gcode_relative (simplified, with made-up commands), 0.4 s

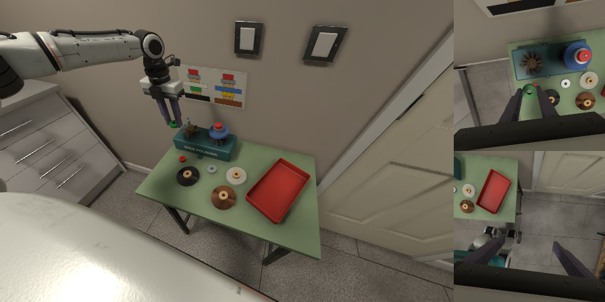R 320 -312 373, 0 0 -100, 0 -100 0, 128. L 515 407 180, 1 0 -100, 6 -100 0, 38. Base. Head 22 48. Camera 143 30 546, 62 25 -74, 38 -93 0

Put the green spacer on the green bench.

T2 G91 G1 X-60.2 Y11.1 Z-62.0 A0.0 B0.0 C0.0 S0.0
